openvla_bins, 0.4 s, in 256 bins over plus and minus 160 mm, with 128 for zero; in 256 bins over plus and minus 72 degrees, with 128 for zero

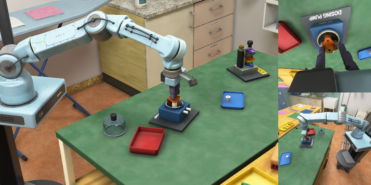R 128 12 1653, 5 87 48, 48 -45 76, 34. Base. Camera 920, -5 -88 -48

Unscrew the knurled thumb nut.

128 128 128 128 128 128 4 128 128 128
